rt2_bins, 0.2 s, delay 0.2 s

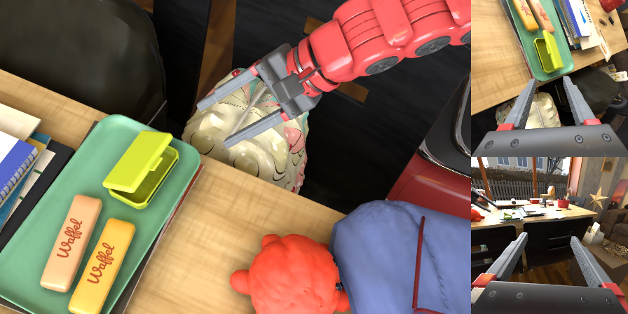R 645 60 180, 44 89 -11, 89 -45 -5, 80. L 512 654 114, 65 32 -69, 76 -31 57, 50. Camera 335 1085 792, 17 -49 -86, -92 -38 3

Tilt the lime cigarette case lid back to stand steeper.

0 127 128 128 128 128 128 0 135 131 125 118 115 140 96
